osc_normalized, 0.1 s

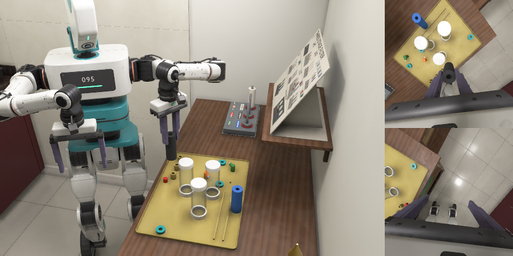R 508 -15 252, 0 0 -100, 0 -100 0, 128. L 423 290 267, 0 0 -100, 52 -85 0, 38. Base. Camera 1506 192 985, -84 14 -53, 17 99 -1

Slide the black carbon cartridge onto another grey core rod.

[0.000, 0.000, 0.000, 0.000, 0.000, 0.000, -1.00, -0.065, 0.136, 0.001, 0.000, 0.000, 0.000, 0.62, 0.000, 0.000, 0.000]
